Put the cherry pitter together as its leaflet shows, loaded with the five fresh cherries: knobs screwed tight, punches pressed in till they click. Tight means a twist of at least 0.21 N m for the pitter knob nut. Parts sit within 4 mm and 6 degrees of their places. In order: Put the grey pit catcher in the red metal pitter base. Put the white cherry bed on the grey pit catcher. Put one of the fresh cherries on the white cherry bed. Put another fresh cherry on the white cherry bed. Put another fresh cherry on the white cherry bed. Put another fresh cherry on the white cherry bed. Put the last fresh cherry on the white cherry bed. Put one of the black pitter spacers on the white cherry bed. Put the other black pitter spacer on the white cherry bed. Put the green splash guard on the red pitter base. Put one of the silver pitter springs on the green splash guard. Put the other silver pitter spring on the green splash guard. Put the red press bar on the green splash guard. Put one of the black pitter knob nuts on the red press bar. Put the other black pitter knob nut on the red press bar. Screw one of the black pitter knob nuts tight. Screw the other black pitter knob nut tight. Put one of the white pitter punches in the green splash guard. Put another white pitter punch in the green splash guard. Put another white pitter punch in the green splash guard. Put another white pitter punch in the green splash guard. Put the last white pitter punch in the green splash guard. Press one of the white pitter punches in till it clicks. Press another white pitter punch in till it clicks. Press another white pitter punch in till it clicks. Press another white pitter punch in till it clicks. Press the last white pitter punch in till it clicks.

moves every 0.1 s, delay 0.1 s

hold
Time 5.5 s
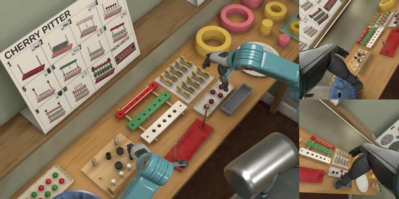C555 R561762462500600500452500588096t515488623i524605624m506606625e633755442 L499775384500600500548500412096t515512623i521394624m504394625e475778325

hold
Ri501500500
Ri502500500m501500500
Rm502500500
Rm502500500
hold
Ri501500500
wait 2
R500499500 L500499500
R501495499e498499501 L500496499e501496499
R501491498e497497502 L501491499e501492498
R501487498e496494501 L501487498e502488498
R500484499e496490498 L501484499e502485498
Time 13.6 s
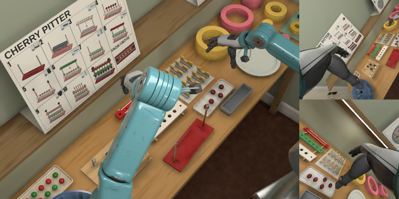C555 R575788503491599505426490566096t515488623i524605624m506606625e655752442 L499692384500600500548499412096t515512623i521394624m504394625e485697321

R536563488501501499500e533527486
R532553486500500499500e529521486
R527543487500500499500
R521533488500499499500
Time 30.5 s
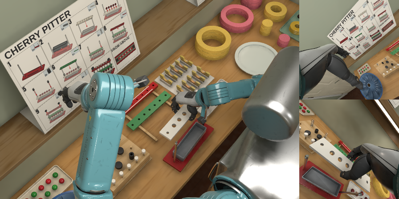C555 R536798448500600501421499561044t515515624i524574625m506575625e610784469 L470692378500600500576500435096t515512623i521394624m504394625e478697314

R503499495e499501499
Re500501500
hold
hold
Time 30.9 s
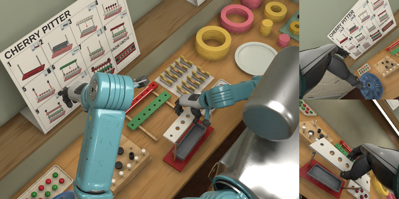C555 R538798445500600500421500561044t515515624i524574625m506575625e609785468 L470692378500600500576500435096t515512623i521394624m504394625e478697314

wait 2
R507501495499499500500
R513503491
R513505492
R508505495
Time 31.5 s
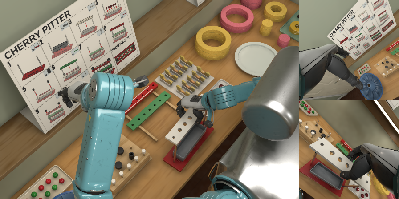C555 R541798443500600500420501560044t515515624i524574625m506575625e611786467 L469692378500600500576500435096t515512623i521394624m504394625e478697314

R503506498
R500506499
R500507500
R500506500
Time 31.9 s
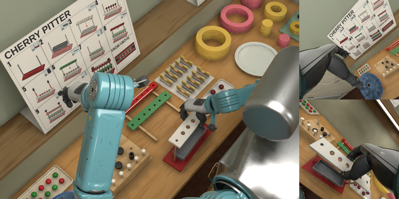C555 R543801442500600500420501561044t515515624i524574625m506575625e614787467 L469692378500600500576500435096t515512623i521394624m504394625e478697314

hold
R500501500
hold
hold
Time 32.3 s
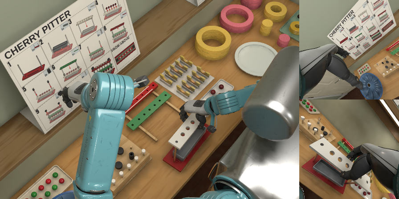C555 R543803442501600500420501561044t515515624i524574625m506575625e615787467 L470692378500600500576500435096t515512623i521394624m504394625e478697314

hold
R500510500
R500521500
R500529500
R500531500
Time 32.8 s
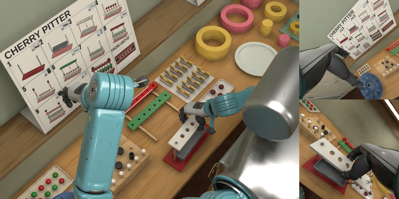C555 R543807442501600500420501561044t515515624i524574625m506575625e617788466 L469692378500600500576500435096t515512623i521394624m504394625e478697314

R500532500
R501532500e513502499
R501532500
R500530500
